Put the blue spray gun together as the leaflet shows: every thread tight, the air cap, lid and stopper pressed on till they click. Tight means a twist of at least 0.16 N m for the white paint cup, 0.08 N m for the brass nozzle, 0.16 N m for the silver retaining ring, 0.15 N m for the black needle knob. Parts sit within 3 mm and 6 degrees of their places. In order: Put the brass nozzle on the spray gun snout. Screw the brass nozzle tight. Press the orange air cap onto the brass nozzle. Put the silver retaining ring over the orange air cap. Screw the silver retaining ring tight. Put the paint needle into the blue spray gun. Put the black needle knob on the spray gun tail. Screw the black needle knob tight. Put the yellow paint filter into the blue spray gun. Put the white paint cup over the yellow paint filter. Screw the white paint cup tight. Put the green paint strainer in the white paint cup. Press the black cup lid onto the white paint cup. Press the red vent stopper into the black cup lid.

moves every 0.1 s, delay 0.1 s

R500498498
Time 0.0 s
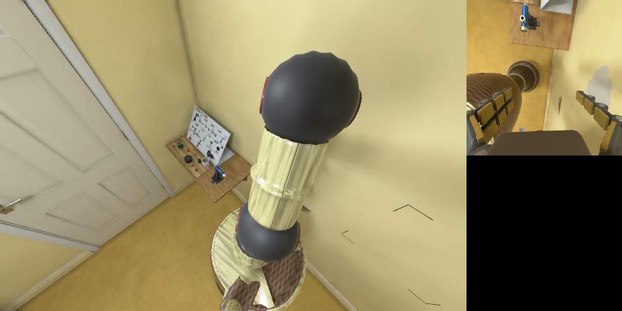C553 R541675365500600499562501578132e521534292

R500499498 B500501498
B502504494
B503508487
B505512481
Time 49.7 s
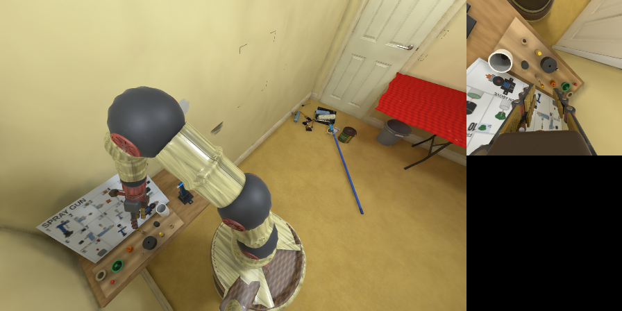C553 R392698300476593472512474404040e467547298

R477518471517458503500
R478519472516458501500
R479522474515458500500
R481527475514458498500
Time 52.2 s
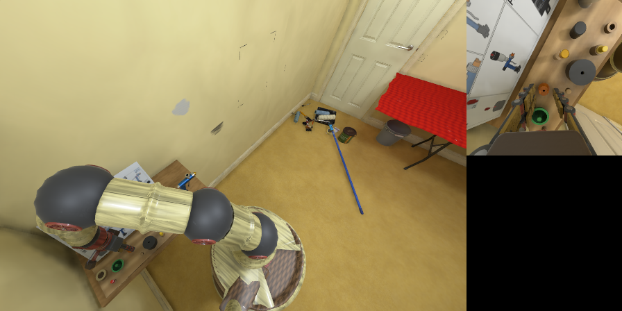C553 R374728279500600500598500481040e434572278

R501507500
R502503500
hold
hold
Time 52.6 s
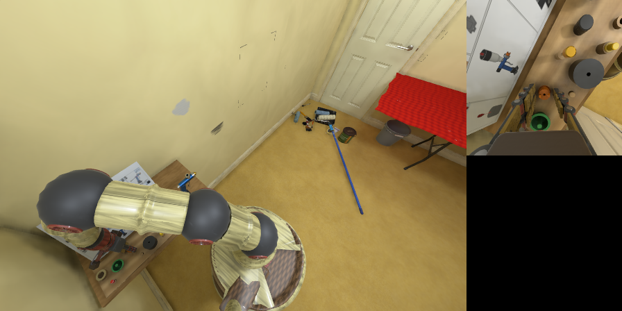C553 R374733279500600500598500481040e432575278

hold
R501498500500500500478
hold
hold
hold
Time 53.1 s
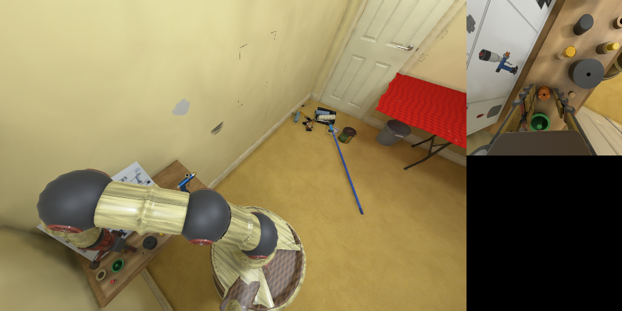C553 R374733279500600500598500481037e432575278

hold
hold
hold
hold
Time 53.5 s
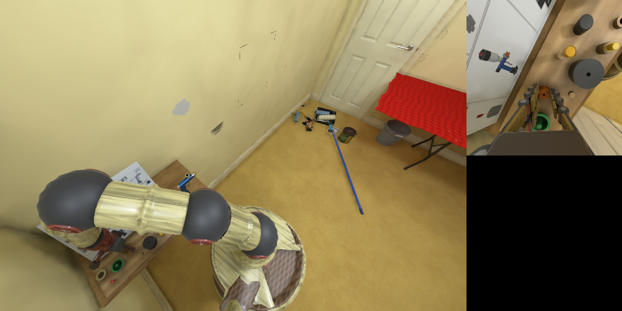C553 R374733279500600500598500481023e432575278

R502496500500500500492
R502490500
R501486500
R501485500
R501489500
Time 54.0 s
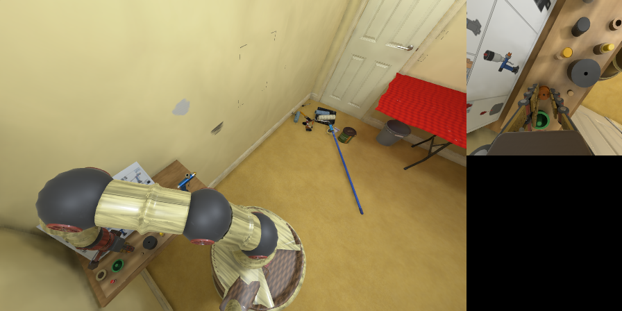C553 R374730279500600500598500481023e434573278

R501494500
hold
hold
hold
hold
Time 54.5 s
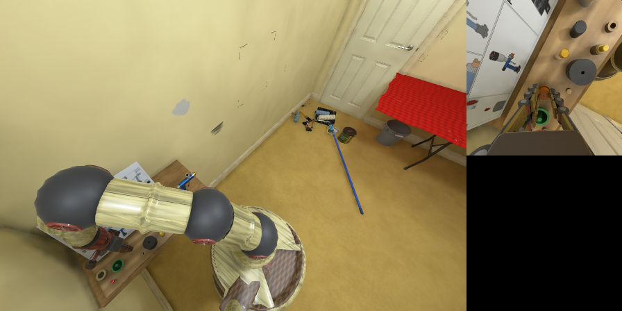C553 R374728279500600500598500481023e435572278

R503490502499502501500
R504480504497507502500
R508465509493517505500
R514455515489527506500
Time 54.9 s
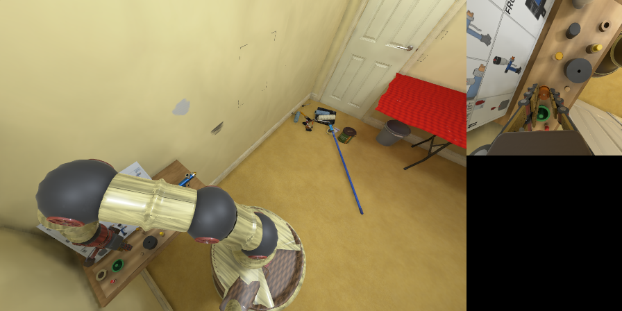C553 R375722280498600497596501473023e438568279

R519452522486534506500
R523456526484538504500
R526462530482539502500
R527467532481539500500
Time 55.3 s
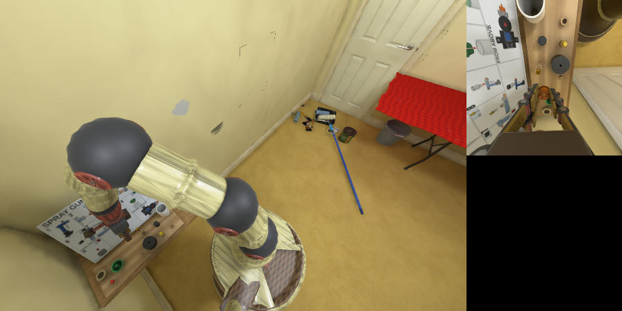C553 R383703289483597481569498428023e455553288

R530471535480538499500
R533474538479536498500
R535476540477533497500
R537478542476530497500
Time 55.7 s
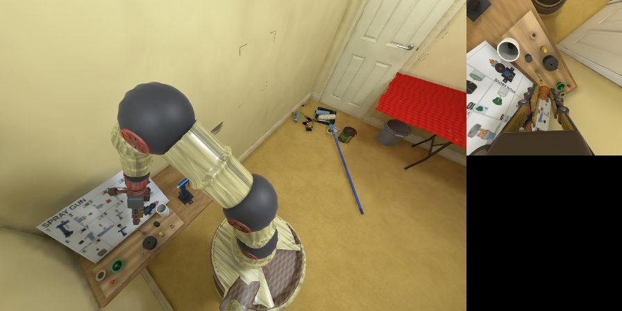C553 R395691305469588465520470407023e472546298

R537480543477525497500
R538483544477520498500
R539485544478516500500
R539487545480512502500
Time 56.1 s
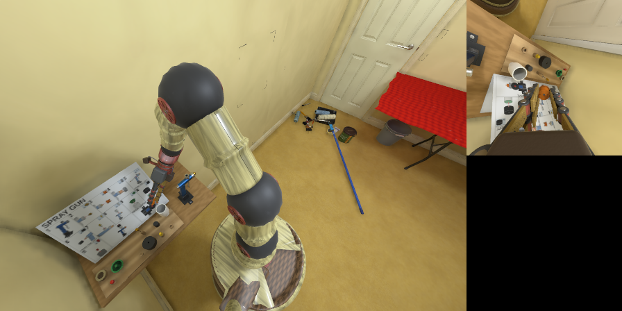C553 R411682324455574450487439422023e482545311

R539490545481509503500
R540493545481507503500
R540496545482505504500
R540499545482503505500
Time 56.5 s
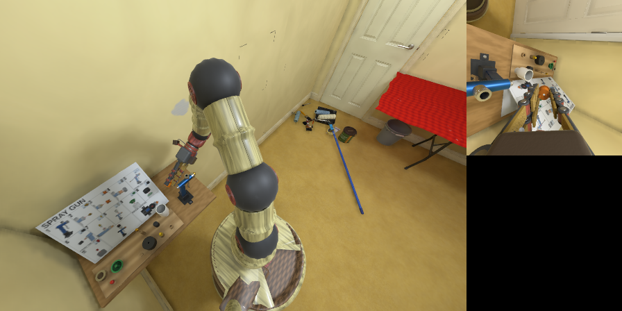C553 R427678343443555439481419445023e490552330

R540503544483502505500
R539508544483502505500
R537515542482502506500
R535524539482501506500
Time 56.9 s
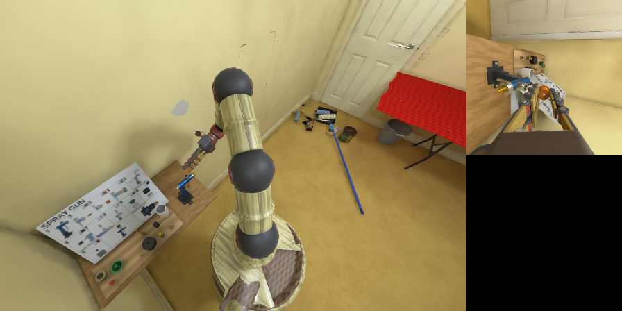C553 R444680363436532430486406469023e499567352

R528536532482501506500
R520544522483501506500
R510543509485500506500
R502536499489500505500
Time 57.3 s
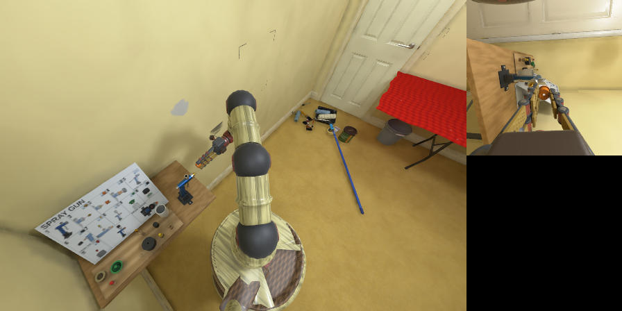C554 R454696376433507426495400495023e506596372

R497522493
R495509492498500500500
R496502493
R497501494
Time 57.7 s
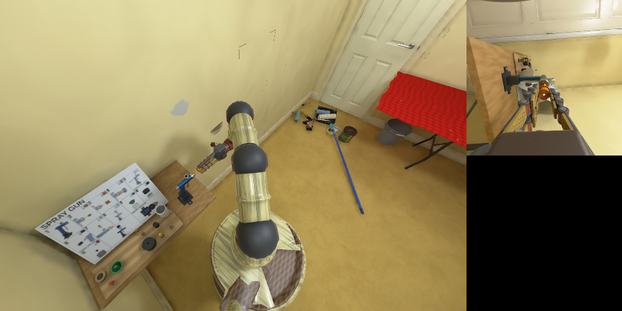C554 R453704375433498426499400504023e506611377

R498499496
R498499496
hold
hold
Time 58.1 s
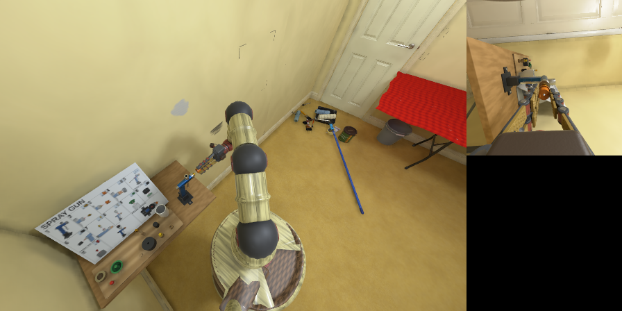C554 R452704374433498426498400504023e505611377

R500498498
hold
hold
Re498503506
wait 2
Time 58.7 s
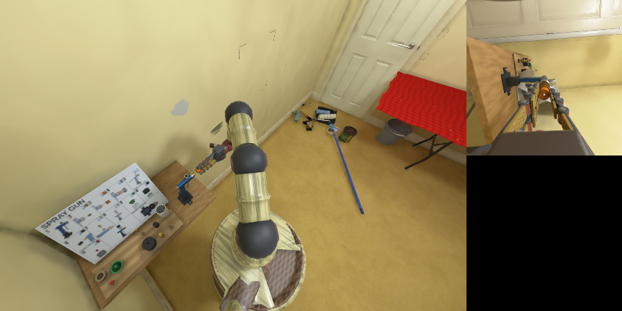C554 R452704374433498426498400503023e505611378

R500498497501500501500
R499497495
R498497493
R497497491
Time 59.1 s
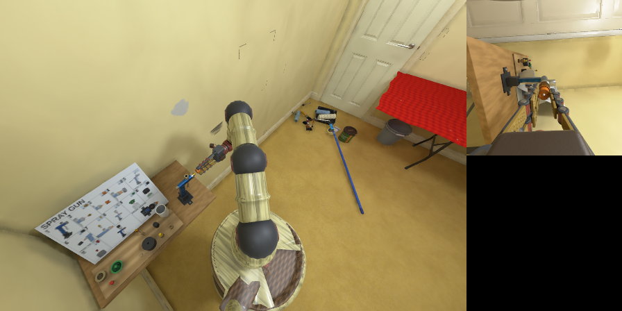C554 R452704373433498426499400503023e505610378

R495497490
R493498490
R493499491
R494498492
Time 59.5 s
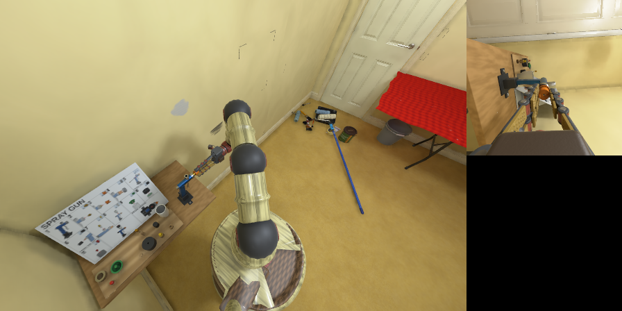C554 R450703370433498426499400503023e503609377

R496498494
R498498496
R498498496
R498498496
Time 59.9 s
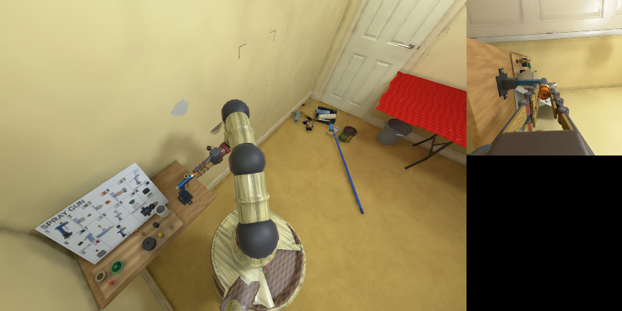C554 R448703368433499426499400503023e502608376

hold
hold
R497498495
R496498494
R495498493
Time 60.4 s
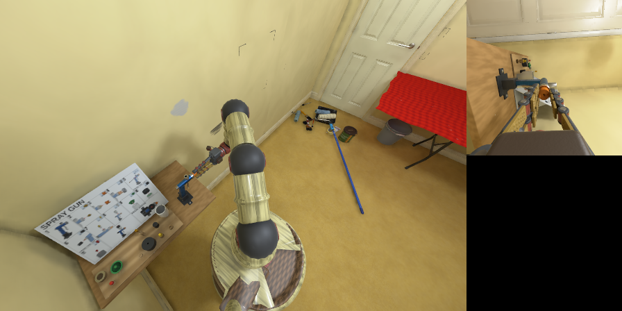C554 R448704367433499426499400502023e501608376

R494498491500500500500
hold
R496498493
R499498496
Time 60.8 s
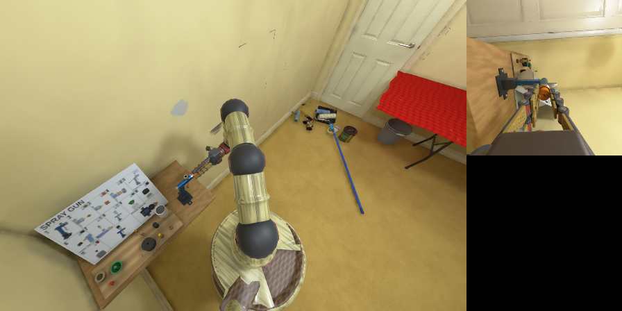C554 R447704366433499426499400502023e500607375

R501498498
R503498500
R504498502
R504498502
